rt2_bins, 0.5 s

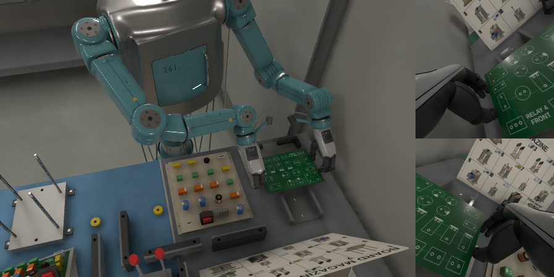R 499 74 41, 5 17 -98, 92 -38 -2, 34, tips 14 22 124, 21 71 125, 4 71 125. L 557 285 43, 1 1 -100, -99 12 -1, 34, tips 14 -23 124, 23 -72 126, 6 -71 125. Base. Camera 898 -358 892, -56 34 -76, 51 86 1

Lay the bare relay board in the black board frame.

0 79 142 116 128 127 126 162 129 129 129 128 128 128 128 128 128 81 142 115 127 129 126 164 129 128 128 129 128 128 128 128 128 128 128 128
